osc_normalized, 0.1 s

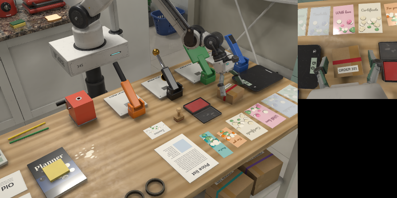R 814 359 51, 53 7 -85, 14 -99 1, 118. Base. Camera 1580 -599 882, -68 43 -59, 56 82 -5

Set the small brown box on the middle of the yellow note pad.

[-0.003, -0.001, -0.011, 0.000, 0.000, 0.000, -0.88, 0.000, 0.000, 0.000]
